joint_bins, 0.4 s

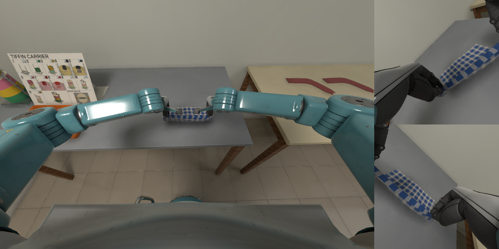R joints 76 32 -91 106 34 -78 83, 513 -106 143, 0 0 -100, 100 -4 0, 0, tips 13 48 121, 20 54 125, 4 52 124. L joints 68 31 -81 106 30 -82 78, 513 102 141, 0 0 -100, -100 -5 0, 0, tips 16 -47 122, 22 -58 126, 5 -50 123. Torso joints 346. Base. Head 0 55. Camera 127 0 611, 57 0 -82, 0 -100 0

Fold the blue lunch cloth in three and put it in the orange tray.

146 130 135 135 148 117 122 0 128 128 128 128 128 128 128 128 128 145 129 134 135 147 115 124 0 128 128 128 128 128 128 128 128 128 127 128 128 128 128 128
